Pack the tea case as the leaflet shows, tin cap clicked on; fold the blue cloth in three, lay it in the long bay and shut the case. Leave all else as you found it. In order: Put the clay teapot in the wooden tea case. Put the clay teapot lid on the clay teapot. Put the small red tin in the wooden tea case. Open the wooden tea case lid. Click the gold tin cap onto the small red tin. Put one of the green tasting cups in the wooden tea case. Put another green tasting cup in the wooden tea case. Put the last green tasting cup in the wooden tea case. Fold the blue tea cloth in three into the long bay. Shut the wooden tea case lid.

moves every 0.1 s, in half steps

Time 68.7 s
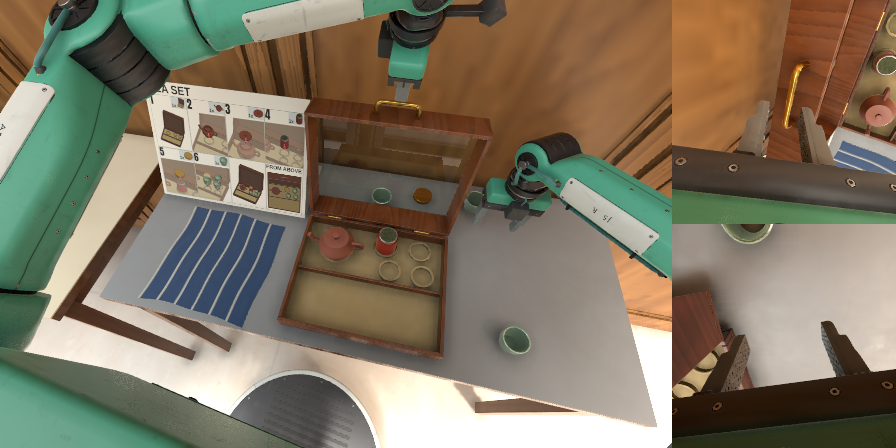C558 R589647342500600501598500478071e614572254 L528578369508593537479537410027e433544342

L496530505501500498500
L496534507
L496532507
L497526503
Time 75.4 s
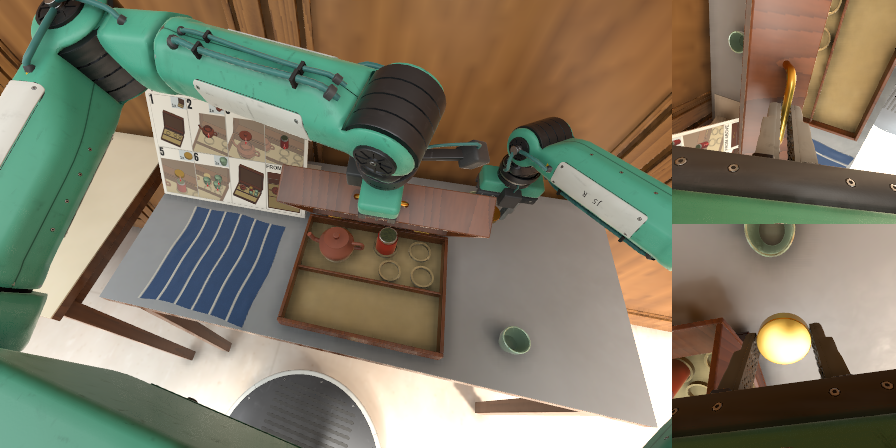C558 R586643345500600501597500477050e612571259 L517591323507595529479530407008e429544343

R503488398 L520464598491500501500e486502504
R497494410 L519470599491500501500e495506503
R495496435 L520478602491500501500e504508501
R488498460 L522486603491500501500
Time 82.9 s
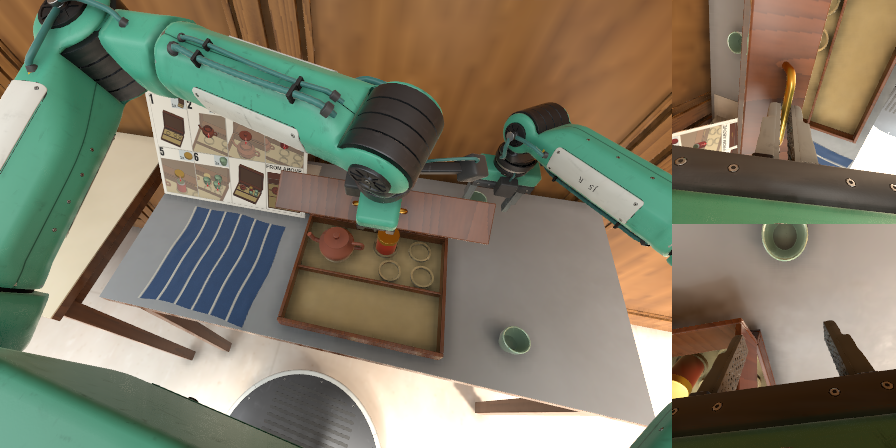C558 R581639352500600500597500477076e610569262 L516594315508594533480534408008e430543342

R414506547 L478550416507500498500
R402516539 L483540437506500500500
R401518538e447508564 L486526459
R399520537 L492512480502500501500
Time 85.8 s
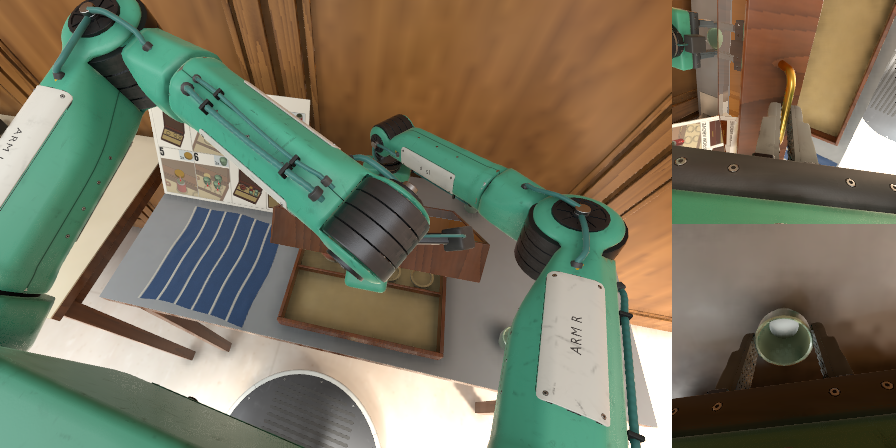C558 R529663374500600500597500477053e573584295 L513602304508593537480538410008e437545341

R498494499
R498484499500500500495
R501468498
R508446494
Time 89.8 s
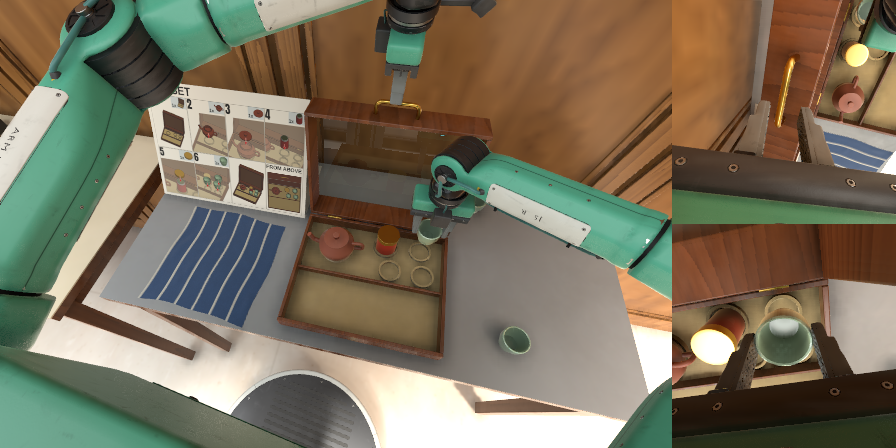C558 R550646337500600500597500478053e607570266 L526580369503599514479514403028e436545341

L440456490
L420468494e426488513
L406476496e415490513
L403480494e412496510
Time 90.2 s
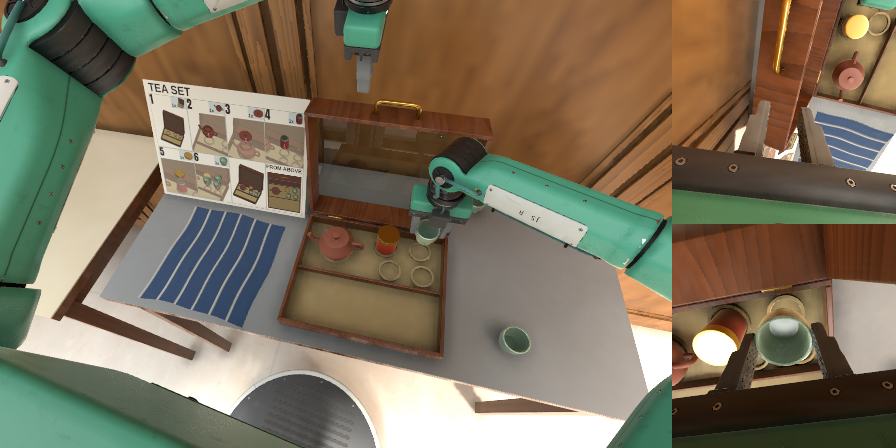C558 R550646337500600500597500478053e607571266 L509573368503599515479515403028e421542344

R498498499 L409484494e420500507
L432488496
L455492495
R499498497 L478496497
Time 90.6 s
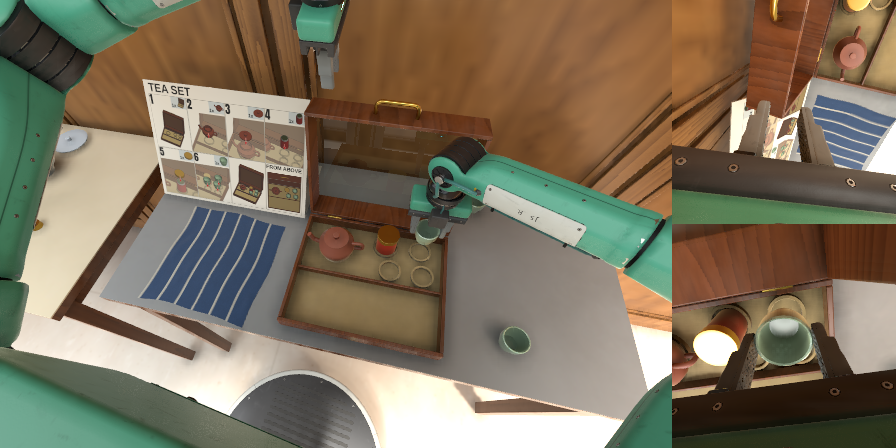C558 R550646338500600500597500478053e607571266 L497571368503599515479515403028e407542345

hold
hold
hold
R499506496
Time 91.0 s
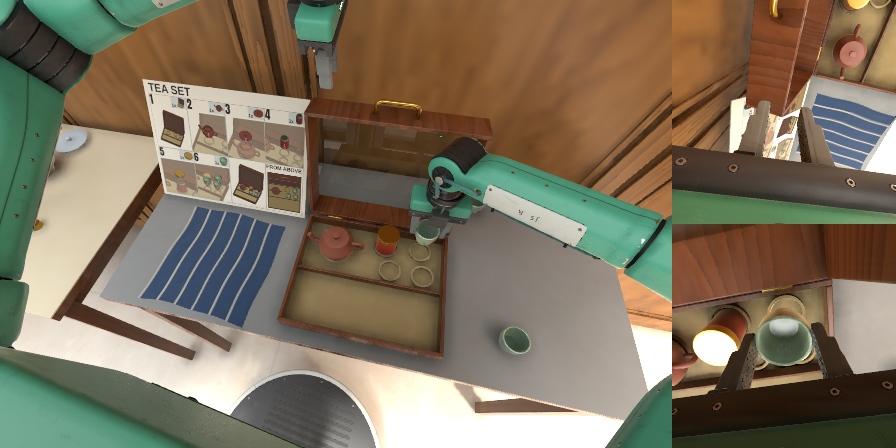C558 R550646337500600500597500478053e607571266 L497571368503599514479515403028e407542345

R498516493
R498530489
R498540487
R499544489
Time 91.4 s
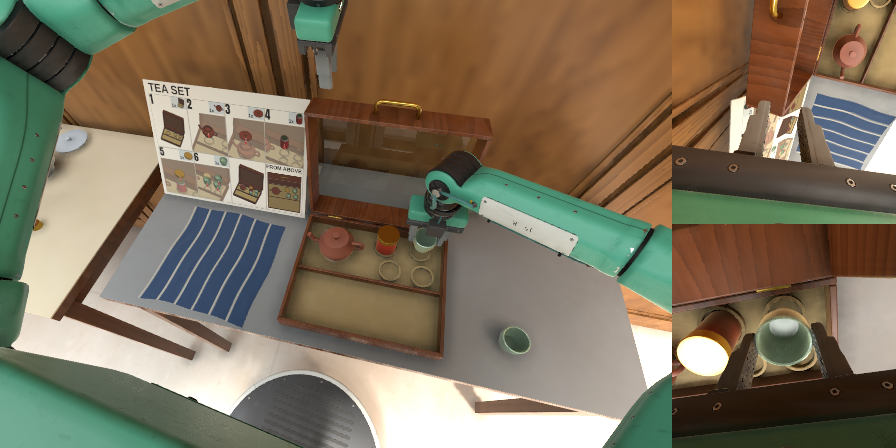C558 R550653336500600500597500478053e607574266 L497571368503599514479515403028e407542345

R498540493
R497534495
R499524497
R498516499
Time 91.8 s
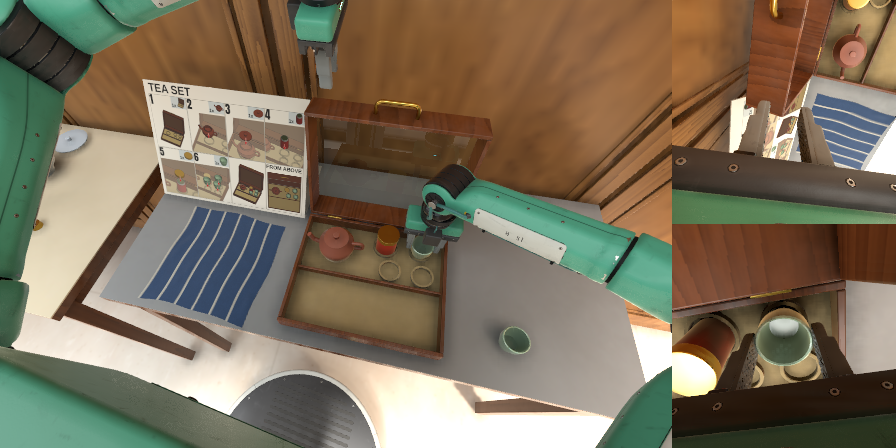C558 R550660335500600500597500478053e607578266 L497571368503599514479515403028e407542345

R498508499500500500510
R498502499500500500506
hold
hold
hold
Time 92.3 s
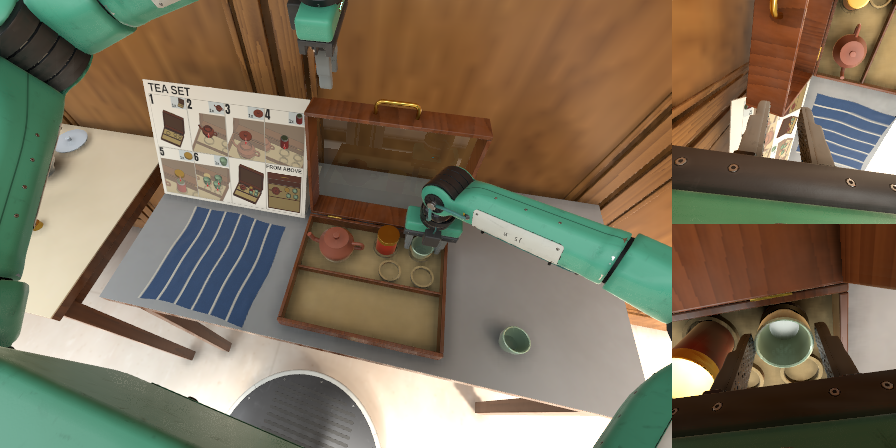C558 R550661335500600500597500478059e606578266 L497571368503599514479515403028e407542345

hold
R501486498
R504470495
R514452490
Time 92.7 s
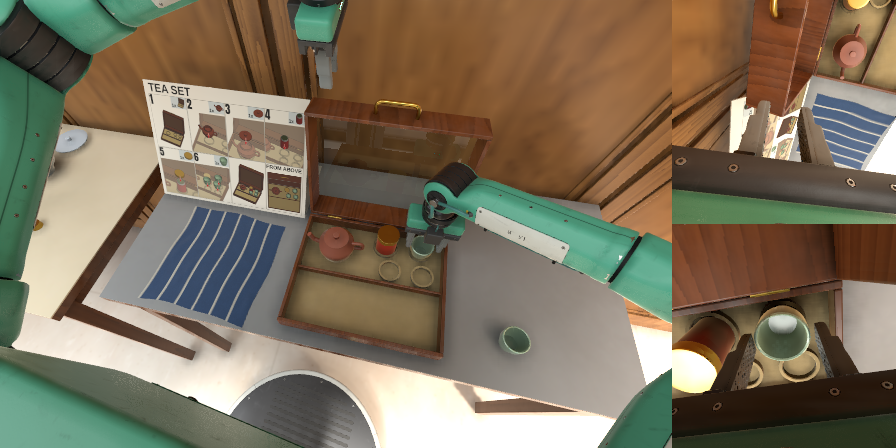C558 R550657335500600500597500478059e607577266 L497571368503599514479515403028e407542345

R530442481500502500504e523466470
R553448467500504500500
R577462461500506500503
R592480466500508500500
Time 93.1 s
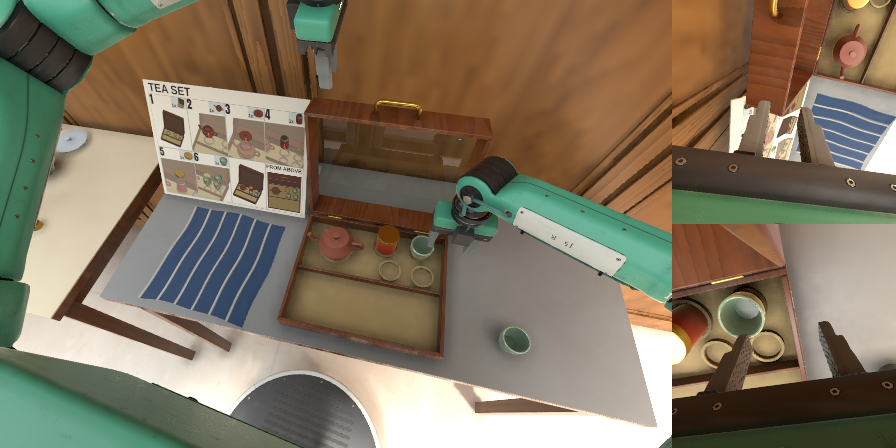C558 R563648328500600500597500475066e614572255 L497571368503599514479515403028e407542345

R599490481500508500503
R603498501
R602502522501504498503e508498482
R596506541501504498500
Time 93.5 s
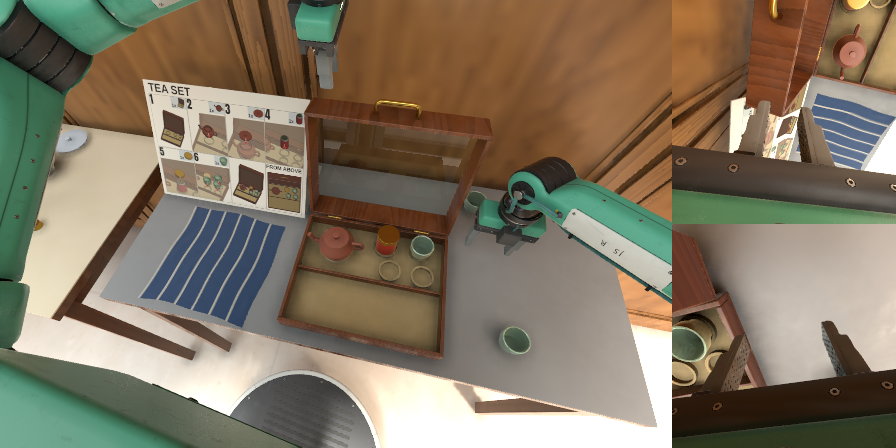C558 R585648330500600500596500471072e618571245 L497571368503599514479515403028e407542345

R588506557501504498500
R570508574500506500500
R546504589501506498503
R517502601501506498500
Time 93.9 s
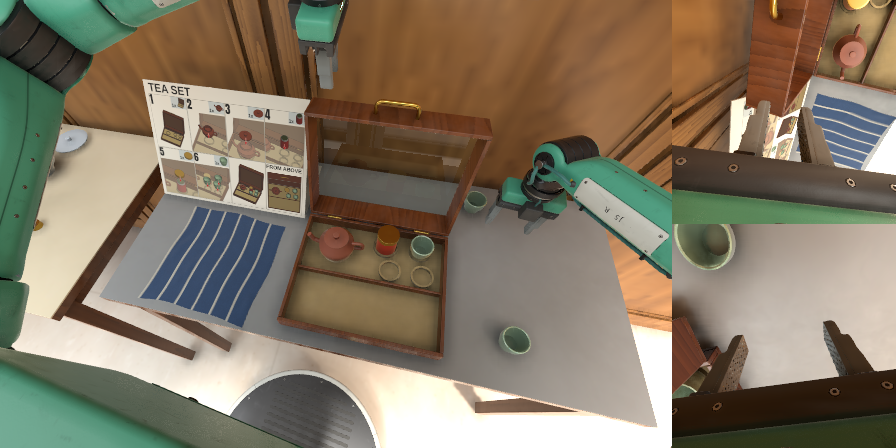C558 R599650346500600500594500467075e615573253 L497571368503599514479515403028e407542345

R490500604501508498500
R470500600501508498500
R459498590501506498500
R460496567503506499500
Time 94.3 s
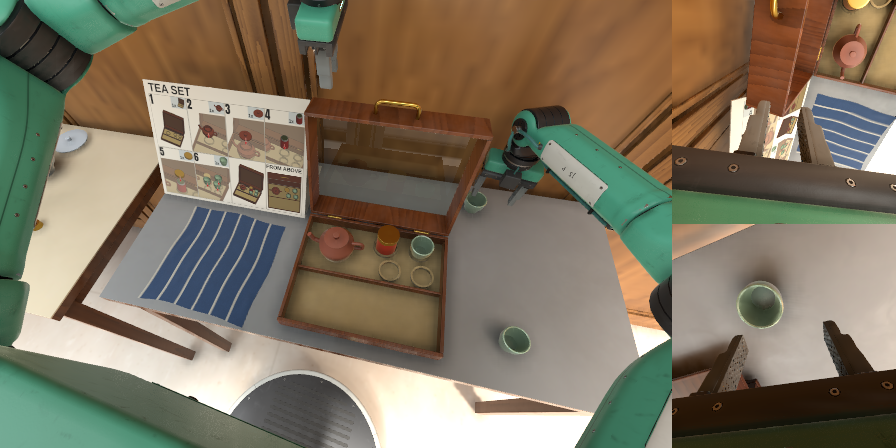C558 R594650365500600499593500462075e603576272 L497571368503599514479515403028e407542345

R470496545
R485498520
R492498506
hold
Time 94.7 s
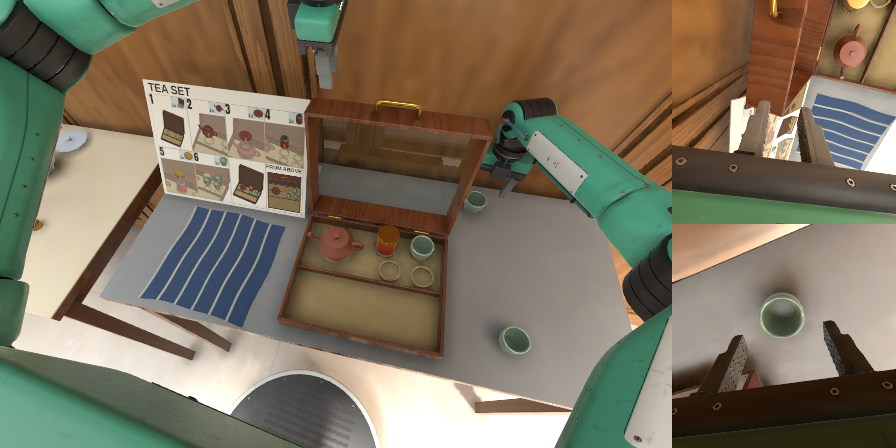C558 R591650369500600500592500461075e598577277 L497571368503599514479515403028e407542345

hold
R496506499
R496518501
R496532501
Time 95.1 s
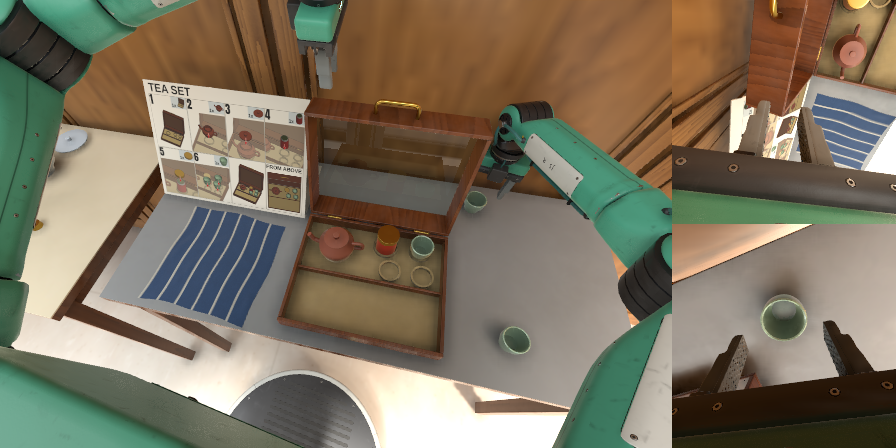C558 R591652370500600500592500461075e597578278 L497571368503599514479515403028e407542345

R497540501
R498542499
R498538499
R499528497
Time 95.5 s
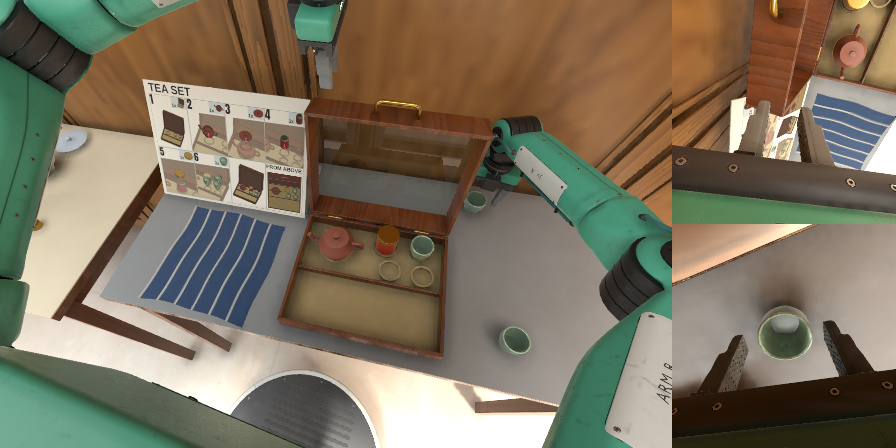C558 R591661370500600500592500461075e595582279 L497571368503599514479515403028e407542345

R497516497
R497506497
R498500499
hold
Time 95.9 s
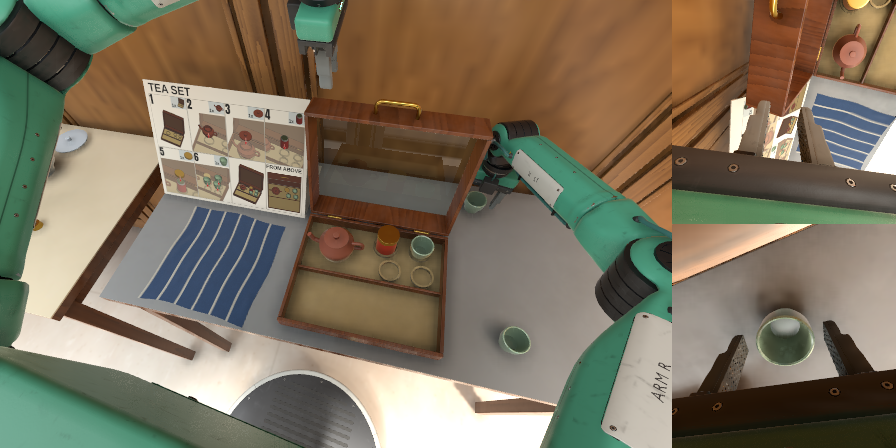C558 R591663370500600500592500461075e595584279 L497571368503599514479515403028e407542345

R499498497500500500473
hold
hold
hold
R499490497
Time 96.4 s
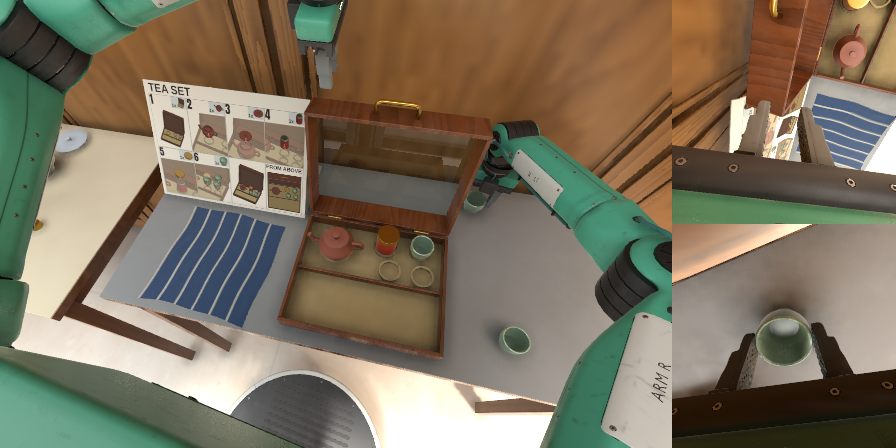C558 R591663370500600500592500461053e595584279 L497571368503599514479515403028e407542345

R498480493e499484502
R501466477e517476489
R505454455
R511452430
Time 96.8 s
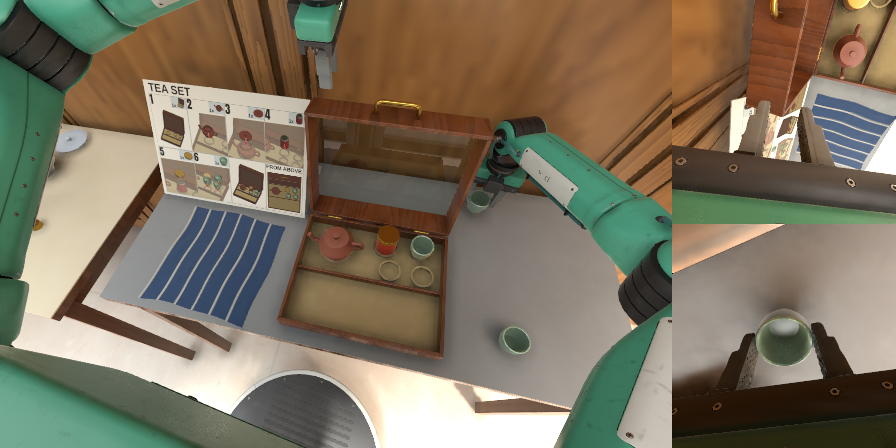C558 R591657366500600500592500461053e600579275 L497572368503599514479515403028e407542345

R514458410498498499500
R509466398498496499500
R500468394497496501500
R482470397497494501500
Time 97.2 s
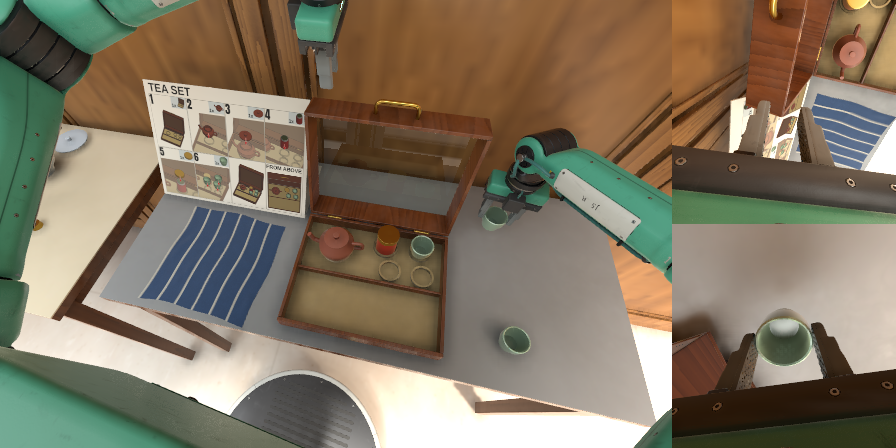C558 R593650346501600501593499463053e613573257 L497571368503599514479515403028e407542345

R463472403497492501500
R443476413500490500500
R426480426500490500500e512486470 Le504504501
R410484440498490499500
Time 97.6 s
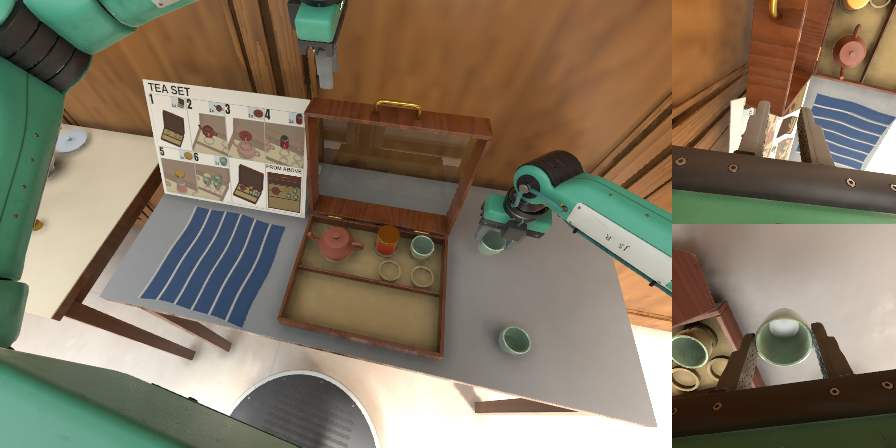C558 R582646329501600501595499469053e619570245 L497571368503599514479515403028e407542345

R399486455497490501500
R395492468497492501500
R390496482499492502500
R391500492500494500500
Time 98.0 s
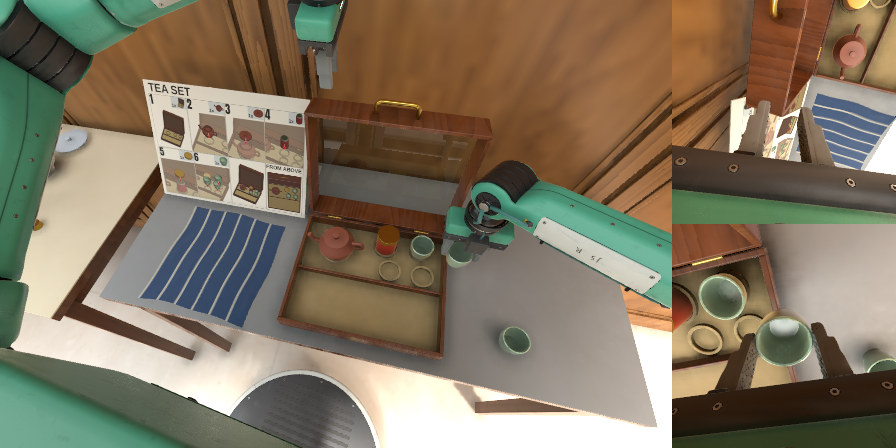C558 R561644322501600500597499475053e616569250 L497571368503599514479515403028e407542345

R390502501500496500500e460502573
R394504508e455498578
R397504511
R412504510
